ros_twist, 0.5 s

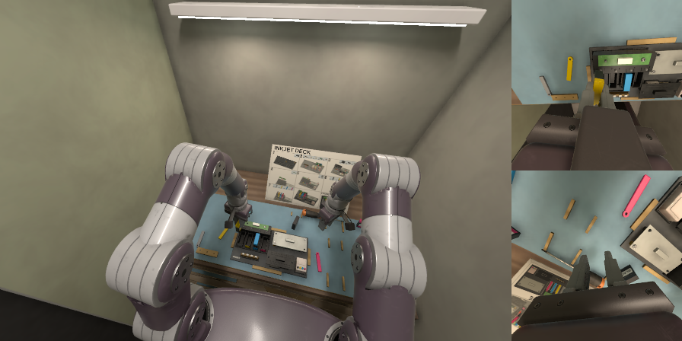R 481 -201 104, 0 1 -100, -68 74 1, 30. L 405 152 140, 0 1 -100, -28 -96 -1, 15. Base. Camera 24 14 835, 70 13 -70, 18 -98 0

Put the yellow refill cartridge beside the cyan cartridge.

right_twist: {linear: {x: 0.081, y: -0.218, z: -0.007}, angular: {x: 0.00, y: 0.00, z: 0.64}}
right_gripper: {position: 0.030}
left_twist: {linear: {x: -0.038, y: -0.076, z: -0.031}, angular: {x: 0.01, y: -0.01, z: 0.40}}
left_gripper: {position: 0.000}
cmd_vel: {linear: {x: 0.000, y: 0.000}, angular: {z: 0.000}}
